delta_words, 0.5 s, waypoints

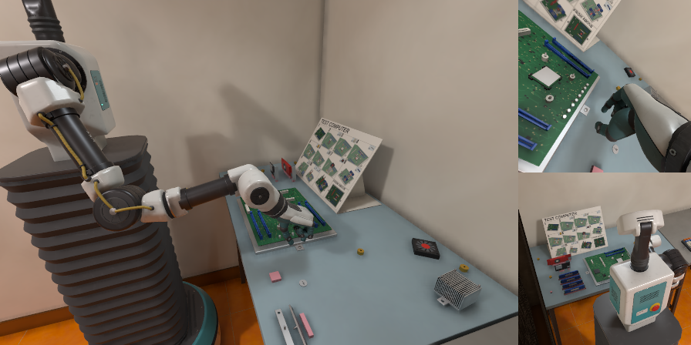R 82 448 535, 4 100 1, 95 -5 30, 10, tips 15 28 124, 15 65 125, 6 42 72, -10 41 64, -22 41 58. Base. Camera 510, -2 41 91, 100 6 0

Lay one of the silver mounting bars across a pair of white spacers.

R left 53 near 196 cw 3 tipright 1 open 1t500500500i500499500m500501502r500499502l501498502 B500500500
